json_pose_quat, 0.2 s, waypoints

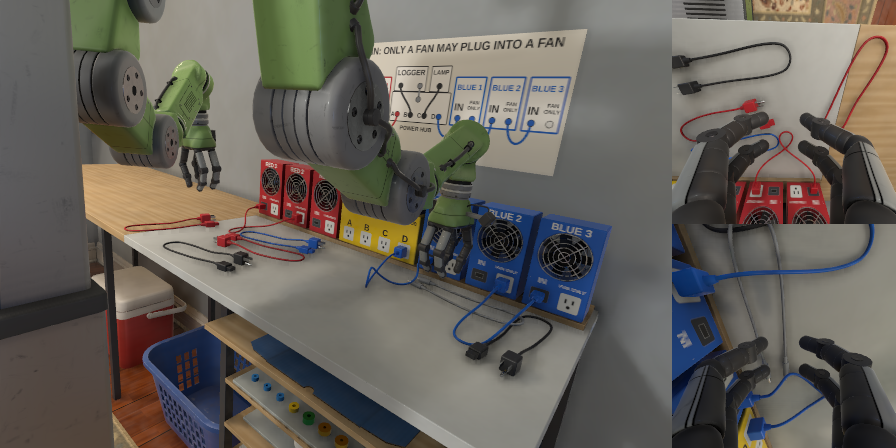R 571 -152 71, 0 0 -100, -98 18 0, 34, tips 19 -25 147, 18 25 146, -18 25 147, -18 -25 146. L 370 454 155, 9 0 -100, 0 100 0, 34, tips 18 25 147, 18 -25 147, -18 -25 147, -18 25 147. Base. Camera -169 -461 344, 75 62 -26, 65 -75 9
{"right": {"position": [0.571, -0.152, 0.071], "rotation": [0.000, 0.641, -0.767, 0.002], "gripper": 0.034, "thumb": [0.019, -0.025, 0.147], "index": [0.018, 0.025, 0.146], "middle": [-0.018, 0.025, 0.147], "ring": [-0.018, -0.025, 0.146]}, "left": {"position": [0.370, 0.454, 0.155], "rotation": [0.043, -0.001, 0.999, 0.002], "gripper": 0.034, "thumb": [0.018, 0.025, 0.147], "index": [0.018, -0.025, 0.147], "middle": [-0.018, -0.025, 0.147], "ring": [-0.018, 0.025, 0.147]}, "base": [0.000, 0.000, 0.000]}

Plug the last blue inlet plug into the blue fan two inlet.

{"right": {"position": [0.571, -0.153, 0.063], "rotation": [-0.001, 0.643, -0.766, 0.004]}, "left": {"rotation": [0.043, 0.000, 0.999, 0.003], "middle": [-0.018, -0.026, 0.147], "ring": [-0.018, 0.026, 0.147]}}
